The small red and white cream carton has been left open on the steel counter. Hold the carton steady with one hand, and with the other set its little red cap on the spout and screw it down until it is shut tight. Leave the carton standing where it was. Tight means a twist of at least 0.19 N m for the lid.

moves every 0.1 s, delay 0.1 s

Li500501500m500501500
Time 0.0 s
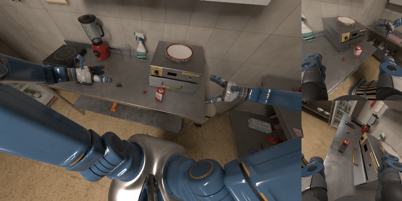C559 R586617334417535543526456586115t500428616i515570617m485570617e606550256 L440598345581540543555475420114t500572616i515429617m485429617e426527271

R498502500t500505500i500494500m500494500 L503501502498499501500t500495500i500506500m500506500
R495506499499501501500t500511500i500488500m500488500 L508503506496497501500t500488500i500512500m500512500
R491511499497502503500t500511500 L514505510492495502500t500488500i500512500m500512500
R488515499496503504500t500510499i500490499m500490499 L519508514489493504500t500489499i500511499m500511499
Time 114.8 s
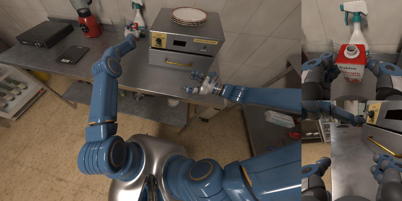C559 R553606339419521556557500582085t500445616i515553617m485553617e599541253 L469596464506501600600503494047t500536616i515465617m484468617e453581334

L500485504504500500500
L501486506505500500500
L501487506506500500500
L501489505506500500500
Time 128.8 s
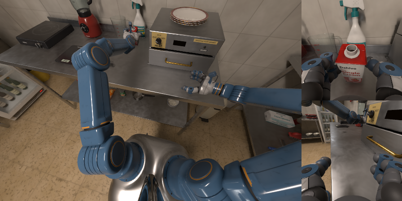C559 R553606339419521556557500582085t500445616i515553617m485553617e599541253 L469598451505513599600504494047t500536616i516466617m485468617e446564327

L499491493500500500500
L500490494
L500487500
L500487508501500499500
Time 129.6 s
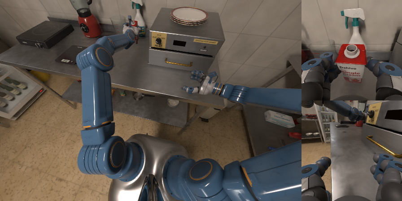C559 R553606339420521556557500582085t500445616i515553617m485553617e599541253 L469590457506509599600503494047t500536616i516466617m485468617e449566328

L500499520506500500500
L500500517505500500500
L500500513
L501499508502500500500
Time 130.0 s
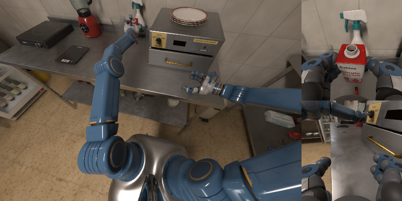C559 R553606339420521556557500582085t500445616i515553617m485553617e599541253 L470591466506502600600503494047t500536616i516466617m485468617e457584335

L500498503
hold
L500498499501500499500
hold
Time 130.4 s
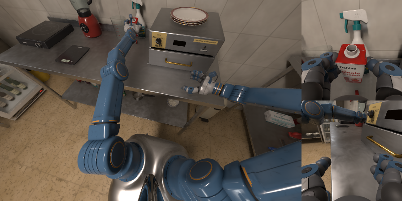C559 R553606339420521556557500582085t500445616i515553617m485553617e599541253 L470591467506501600600503494047t500536616i516466617m485468617e459588336

hold
L500502500501499497500
L500506500501499494500
L500511499502499495500
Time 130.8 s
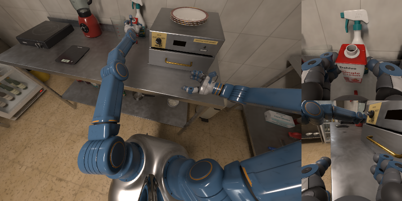C559 R553606339419521556557500582085t500445616i515553617m485553617e599541253 L470592467505500600600500495047t500536616i516466617m485468617e459588336

L499514499503499498500
L499515499
L501514499501499500500
L501509498501498500500
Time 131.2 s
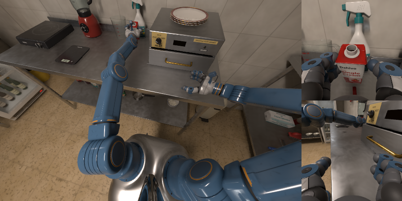C559 R553606339419521556557500582085t500445616i515553617m485553617e599541253 L470598467504498600600497496047t500536616i516465617m485468617e457591336

L500505498500498500500
L500501497498499500500
L500499497497500500500
L500497496497500500500
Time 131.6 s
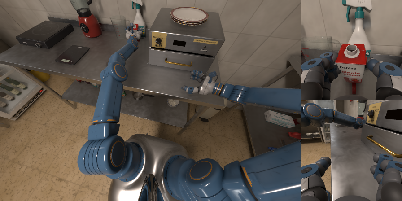C559 R553606339419521556557500582085t500445616i515553617m485553617e599541253 L470601467502500600600497498047t500536616i516465617m485468617e457591336

L501498495496499501500
L501497495496497501500
L502498494496496501500
L501498494496497500500
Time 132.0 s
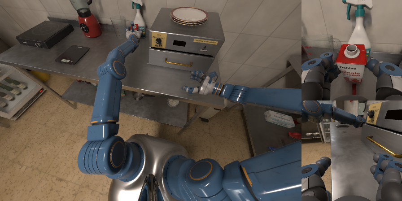C559 R553606339419521556557500582085t500445616i515553617m485553617e599541253 L470600464498507600600498502047t500536616i516465617m485468617e457583335

L500497493495497500500
L500497493495497501500
L501497492496497501500i498510497m500504499
L500499492496497500500
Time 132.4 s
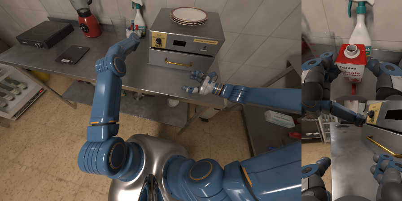C559 R553606339419521556557500582085t500445616i515553617m485553617e599541253 L470600462495513599600499506047t500536616i516465617m485468617e458578334

L500498492496498500500
L500498491496499500500e503485495
L499498490
L500498490498500500500
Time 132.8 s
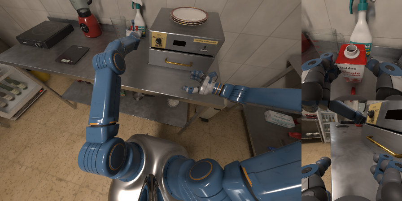C559 R553606339419521556557500582085t500445616i515553617m485553617e599541253 L470599458492519598600500508047t500536616i515465617m484468617e459570331

L499499491498500500500
L500498493498500500500
L500499495498500500500
L500498496
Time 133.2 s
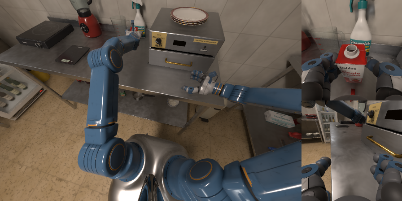C559 R553606339419521556557500582085t500445616i515553617m485553617e599541253 L470599455492522597600500508047t500536616i515465617m484468617e458567330

L500498496
hold
hold
L500499499500500500500
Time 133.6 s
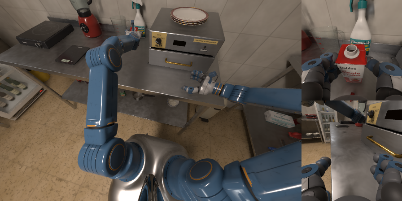C559 R553606339419521556557500582085t500445616i515553617m485553617e599541253 L470599454492523597600500508047t500536616i515465617m484468617e458565329

hold
hold
L499498498499500501500
L499498496498501501500
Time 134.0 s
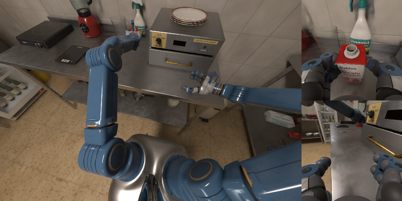C559 R553606339419521556557500582085t500445616i515553617m485553617e599541253 L470599454492523597600500508047t500536616i515465617m484468617e458565329

L500498492498501501500
L500499490
L500499492
L499499495
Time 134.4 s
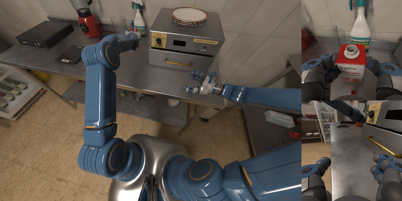C559 R553606339419521556557500582085t500445616i515553617m485553617e599541253 L470599451492525596600502507047t500536616i515465617m484468617e457562327

L500499497
hold
hold
hold
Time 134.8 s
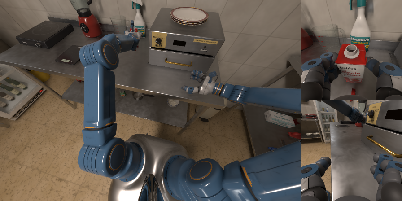C559 R553606339419521556557500582085t500445616i515553617m485553617e599541253 L470599450492526596600502507047t500536616i515465617m484468617e456560326

L500499496
L500498492
L500498490
L500499489
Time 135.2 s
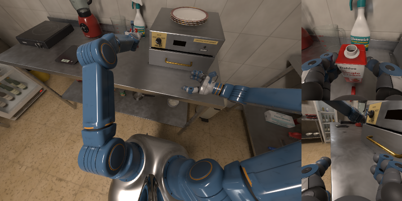C559 R553606339419521556557500582085t500445616i515553617m485553617e599541253 L470599448492525596600502507047t500536616i515465617m484468617e455559326

L499499488
L499499488499500500500
L499499488
L499499487499500500500
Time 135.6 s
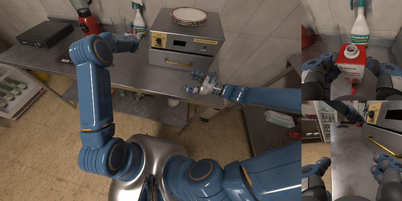C559 R553606339419521556557500582085t500445616i515553617m485553617e599541253 L470599442492526596600502507047t500536616i515465617m484468617e452554322

L499499487i500510497m502504499
L499499488
L499498488499500500500
L500499488
